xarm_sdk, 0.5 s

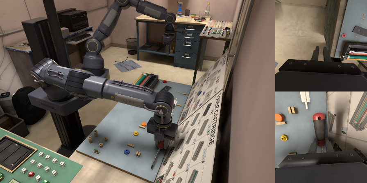R 682 -238 33, 0 6 -100, 100 0 0, 26. L 501 417 169, 0 -1 -100, -1 -100 1, 14. Base. Camera 818 -738 636, -36 75 -55, 91 42 -2
right.set_servo_cartesian([682.2, -238.0, 32.5, -180.0, -3.6, 89.8])
right.set_gripper_position(203)
left.set_servo_cartesian([500.8, 417.5, 169.0, 179.5, -0.1, -0.6])
left.set_gripper_position(112)
base.move(0.0, 0.0, 0.0)

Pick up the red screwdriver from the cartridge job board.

right.set_servo_cartesian([656.6, -199.9, 90.7, -180.0, -11.7, 89.9])
right.set_gripper_position(6)
left.set_servo_cartesian([507.4, 300.9, 223.0, 167.7, -7.0, -28.1])
left.set_gripper_position(405)
